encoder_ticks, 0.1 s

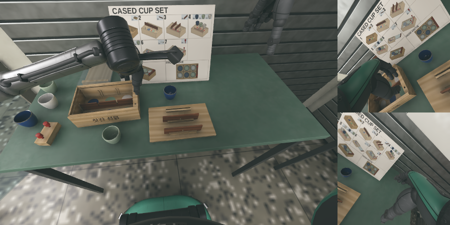R joints 1 118 26 121 96 -61 46, 477 -273 1091, 0 0 -100, 100 0 0, 96, tips 15 -12 123, 21 106 124, 4 106 125, -13 107 122, -28 104 102. L joints 82 34 -73 120 42 -101 73, 484 53 944, 2 10 -99, -100 -2 -2, 22, tips 15 -28 125, 24 -65 125, 6 -66 125, -10 -40 66, -22 -39 60. Torso joints 217. Base. Camera 147 -9 1257, 58 -8 -81, -10 -99 2
2061,3386,2341,3423,3144,1350,2567,96,15,-12,123,21,106,124,4,106,125,-13,107,122,-28,104,102,2981,2434,1220,3409,2522,899,2882,22,15,-28,125,24,-65,125,6,-66,125,-10,-40,66,-22,-39,60,217,0,0,2048

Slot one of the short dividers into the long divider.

2059,3386,2340,3423,3143,1352,2567,96,15,-12,123,21,106,124,4,106,125,-13,107,122,-28,104,102,2976,2320,1188,3375,2501,852,2945,22,15,-28,125,24,-65,125,6,-66,125,-10,-40,65,-21,-39,60,218,0,0,2048
